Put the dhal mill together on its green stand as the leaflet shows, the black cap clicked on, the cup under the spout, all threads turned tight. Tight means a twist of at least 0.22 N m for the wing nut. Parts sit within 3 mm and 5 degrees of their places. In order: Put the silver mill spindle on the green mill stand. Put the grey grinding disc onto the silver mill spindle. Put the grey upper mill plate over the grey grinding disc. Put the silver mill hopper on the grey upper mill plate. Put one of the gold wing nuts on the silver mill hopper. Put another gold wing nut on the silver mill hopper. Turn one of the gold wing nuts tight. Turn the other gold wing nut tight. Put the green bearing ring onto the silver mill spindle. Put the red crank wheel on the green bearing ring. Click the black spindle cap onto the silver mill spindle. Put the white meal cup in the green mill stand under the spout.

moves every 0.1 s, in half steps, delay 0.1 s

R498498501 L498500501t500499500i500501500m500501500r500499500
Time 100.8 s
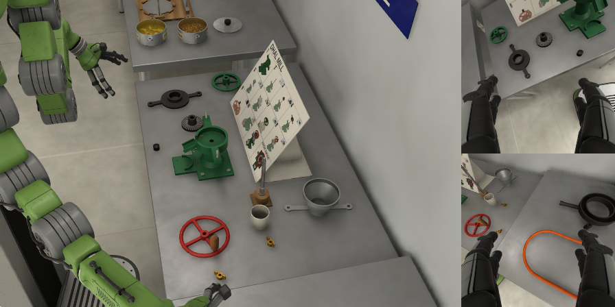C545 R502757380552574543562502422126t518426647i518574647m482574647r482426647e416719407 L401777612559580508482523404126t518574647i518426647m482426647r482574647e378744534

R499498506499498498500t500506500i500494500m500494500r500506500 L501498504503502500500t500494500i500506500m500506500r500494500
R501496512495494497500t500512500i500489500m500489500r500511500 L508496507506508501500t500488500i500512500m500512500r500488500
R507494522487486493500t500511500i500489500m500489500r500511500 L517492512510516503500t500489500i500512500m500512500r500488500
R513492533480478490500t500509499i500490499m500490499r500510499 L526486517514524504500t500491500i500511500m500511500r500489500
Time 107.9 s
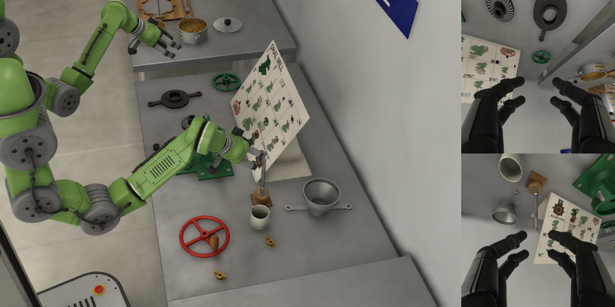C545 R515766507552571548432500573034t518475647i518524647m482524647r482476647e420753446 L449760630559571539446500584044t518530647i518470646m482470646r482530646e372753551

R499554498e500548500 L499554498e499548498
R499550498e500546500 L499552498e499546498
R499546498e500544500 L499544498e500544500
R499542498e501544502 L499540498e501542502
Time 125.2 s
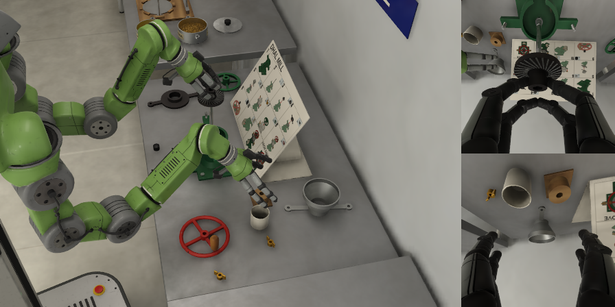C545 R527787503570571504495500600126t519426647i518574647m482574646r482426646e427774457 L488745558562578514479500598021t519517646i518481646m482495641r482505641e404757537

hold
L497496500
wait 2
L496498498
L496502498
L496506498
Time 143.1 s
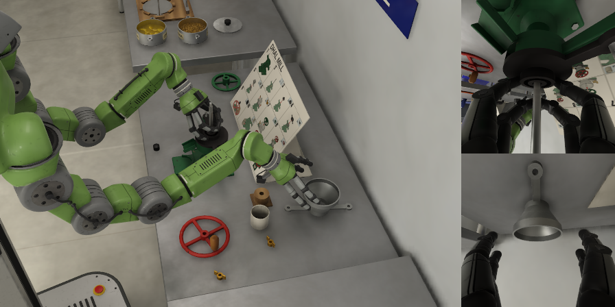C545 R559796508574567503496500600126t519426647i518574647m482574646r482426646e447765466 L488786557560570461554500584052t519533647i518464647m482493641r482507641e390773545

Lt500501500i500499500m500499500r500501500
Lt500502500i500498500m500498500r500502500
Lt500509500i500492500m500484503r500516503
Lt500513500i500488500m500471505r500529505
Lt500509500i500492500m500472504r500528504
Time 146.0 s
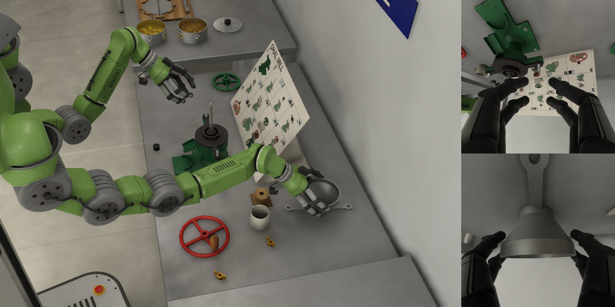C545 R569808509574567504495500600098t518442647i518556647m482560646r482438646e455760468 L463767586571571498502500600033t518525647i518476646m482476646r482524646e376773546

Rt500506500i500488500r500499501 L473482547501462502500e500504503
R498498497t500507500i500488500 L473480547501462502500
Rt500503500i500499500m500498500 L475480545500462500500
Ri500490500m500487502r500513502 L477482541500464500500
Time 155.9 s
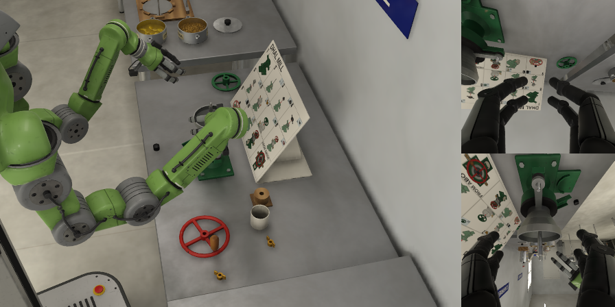C545 R492766537484566574402500479119t519432647i518567647m482567647r482433647e441761457 L455762602565571528461500592034t518525646i518475646m482475647r482525647e376772546

R548546412497504500500t500508500i500489500m500489500r500511500
R548548412497504500500t500505500i500489500m500489500r500512500
R548548412497504500500t500505500i500489500m500489500r500512500
R546548413497504500500t500506500i500489500m500489500r500512500
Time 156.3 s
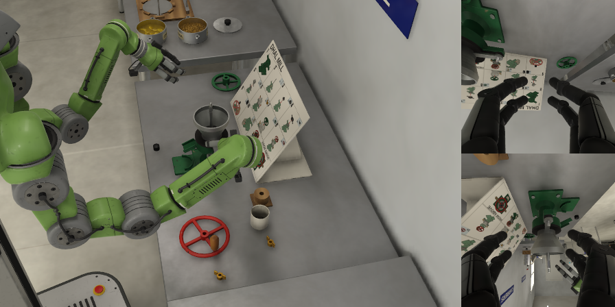C545 R503777517486567573402500482091t519444647i518551647m482551647r482450647e443763449 L455762602565571528461500592034t518525646i518475646m482475647r482525647e376772546

R548548412497504500500t500507500i500489500m500489500r500512500
R549546413497504500500t500508500i500489500m500489500r500512500
R549546413496504498500t500509500i500488500m500489500r500512500
R546548413496504498500t500509500i500488500m500488500r500512500
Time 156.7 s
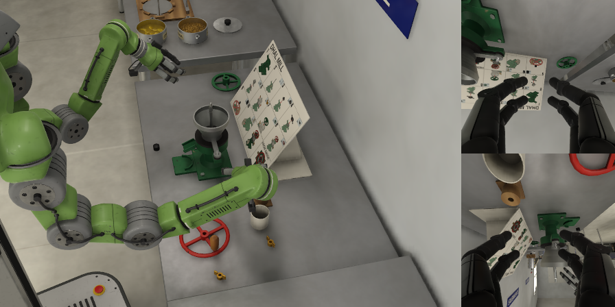C545 R512785502488568573401499484072t519452647i518540647m482540647r482462647e447764442 L455762602565571528461500592034t518525646i518475646m482475647r482525647e376772546

R546548413496504498500t500509500i500488500m500488500r500511500
R547546414497504500500t500510500i500494500m500494500r500505500
R547546414497504500500t500512500i500494500m500494500r500504500
R546544416496504498500t500512500
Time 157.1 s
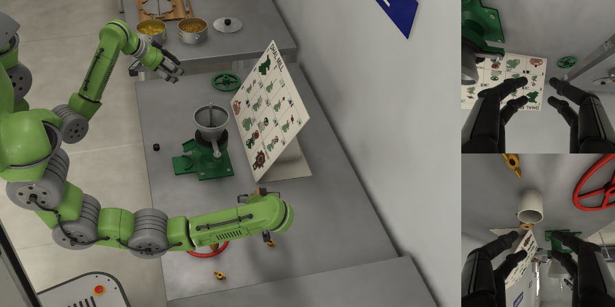C545 R524797482490569572401499486045t519466647i518528647m482528647r482473647e453763436 L455762602565571528461499592034t518525646i518475646m482475647r482525647e376772546

R541542422496506498500t500503499i500491498m500491498r500508498 L497498500
R533530441t500502500i500499500m500499500r500501500
R520520461t500503500i500501500
R508506481
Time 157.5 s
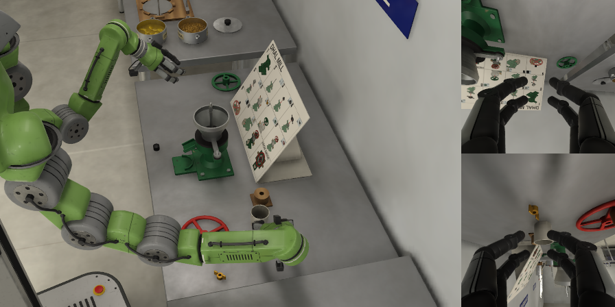C545 R531804470491570571401499488035t519472647i518523646m482523646r482477646e459760430 L455762602565571528461499592034t518525646i518475646m482475647r482525647e376772546

R501502494m500501500
hold
hold
hold
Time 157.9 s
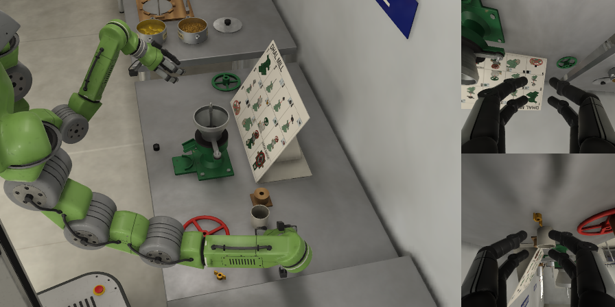C545 R531804468492570571401500489034t519475647i518525647m482525647r482475647e459760430 L455762602565571528461499592034t518525646i518475646m482475647r482525647e376772546

hold
hold
R497498502
hold
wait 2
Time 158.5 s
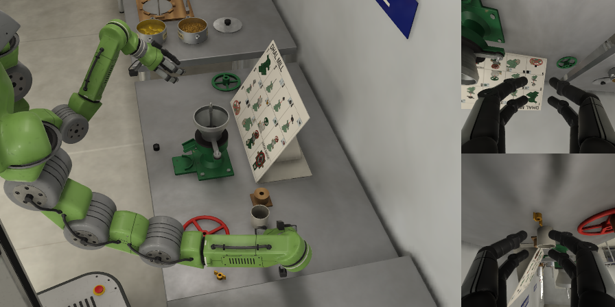C545 R531804469492570571401500489034t519475647i518525647m482525647r482475647e459760430 L455762602565571528461499592034t518525646i518475646m482475647r482525647e376772546

R497502505
R496510511
R495520519499500498500
R494528525
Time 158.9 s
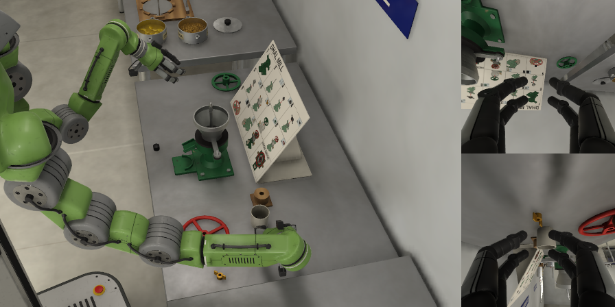C545 R531807471492571570401500489034t519475647i518525647m482525647r482475647e459761431 L455762602565571528461499592034t518525646i518475646m482475647r482525647e376772546

R493534526
R493536523
R495534517
R497530510
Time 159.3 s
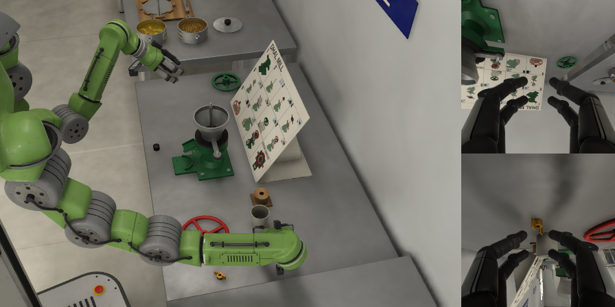C545 R530815476492571570401500489034t519475647i518525647m482525647r482475647e458763433 L455762602565571528461499592034t518525646i518475646m482475647r482525647e376772546

R497522505
R498512501
R497506500
hold
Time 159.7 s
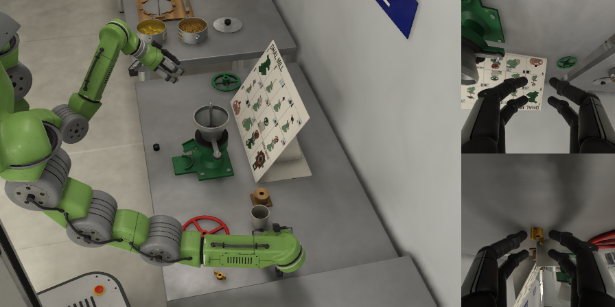C545 R530817476492571570401500489034t519475647i518526647m482525647r482475647e458764433 L455762602565571528461499592034t518525646i518475646m482475647r482525647e376772546

hold
Rt500503500i500497500m500497500r500503500
Rt500509500i500492500m500491500r500509500
Rt500512500i500488500m500488500r500512500
Rt500511500i500487500m500489500r500511500
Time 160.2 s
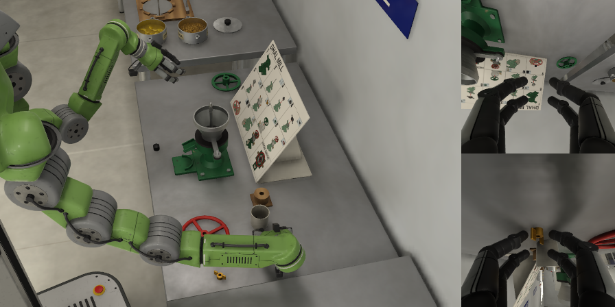C545 R530817476492571570401500489028t519481647i518525647m482520647r482480647e458764433 L455762602565571528461499592034t518525646i518475646m482475647r482525647e376772546

Rt500506500i500486499m500494500r500506500
Rt500503499i500493498m500495499r500504499
Rt500508496i500486494m500488495r500512495
Rt500513494i500479491m500482492r500518492
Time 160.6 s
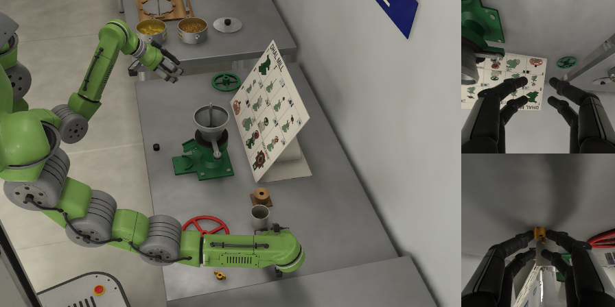C545 R530817476492571570401500489015t519489647i518520648m482511646r482489646e459764433 L455762602565571528461499592034t518525646i518475646m482475647r482525647e376772546

Ri500478491m500484492r500516492
Rt500512495
Ri500478491r500513493
R497500500
